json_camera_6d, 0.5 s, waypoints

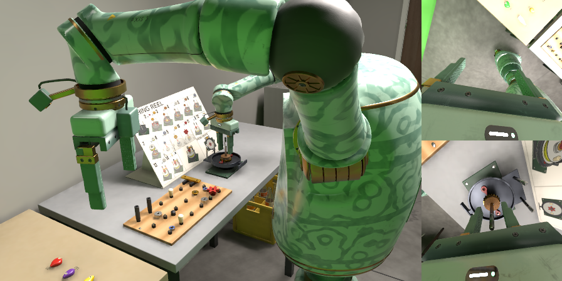R 57 32 1456, 6 92 39, -67 -26 70, 42. L -147 61 577, 4 92 38, 17 -38 91, 110. Base. Camera 670, -4 -92 -38
{"right": {"position": [0.057, 0.032, 1.456], "rotation": [-0.741, 0.301, -0.600, -0.669, -0.256, 0.698], "gripper": 0.042}, "left": {"position": [-0.147, 0.061, 0.577], "rotation": [-0.985, -0.028, 0.171, 0.169, -0.381, 0.909], "gripper": 0.110}, "base": [0.000, 0.000, 0.000]}

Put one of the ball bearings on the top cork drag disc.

{"right": {"position": [0.040, -0.016, 1.400], "rotation": [-0.619, 0.336, -0.710, -0.783, -0.203, 0.588], "gripper": 0.026}, "left": {"position": [-0.147, 0.061, 0.577], "rotation": [-0.985, -0.029, 0.171, 0.169, -0.381, 0.909], "gripper": 0.110}, "base": [0.000, 0.000, 0.000]}
